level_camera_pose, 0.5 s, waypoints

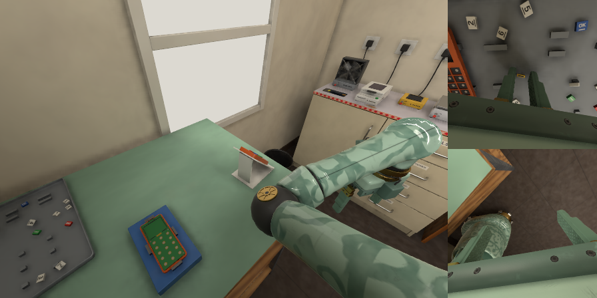R 354 414 280, 0 100 0, 97 0 23, 110. L -585 436 197, 0 100 0, 87 0 49, 22. Base. Camera 462, 0 63 77, 100 0 0
R588604320500600500597500523110 L354609299500600500587500549022 B500500500

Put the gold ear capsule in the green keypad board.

L354611299500600500587500549000
